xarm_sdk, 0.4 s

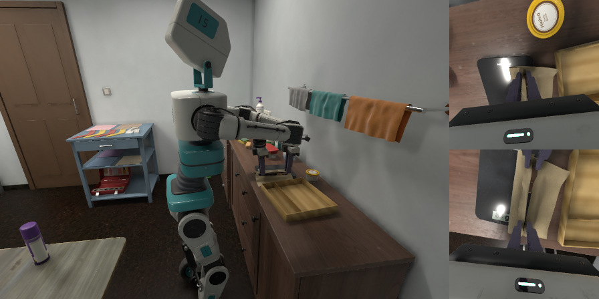R 395 66 48, 15 6 -99, -13 -99 -8, 14. L 545 47 46, 1 7 -100, -13 -99 -7, 14. Base. Camera -86 -929 588, 24 91 -35, 97 -26 -2
right.set_servo_cartesian([394.7, 65.9, 47.8, -175.6, -8.1, -8.1])
right.set_gripper_position(93)
left.set_servo_cartesian([545.0, 47.4, 45.7, -176.0, 0.2, -7.5])
left.set_gripper_position(93)
base.move(0.0, 0.0, 0.0)

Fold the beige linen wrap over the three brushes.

right.set_servo_cartesian([393.1, 56.5, 46.2, -176.9, -8.0, -7.9])
left.set_servo_cartesian([543.9, 39.9, 44.2, -177.0, 0.2, -7.5])
base.move(0.0, -0.1, 0.0)
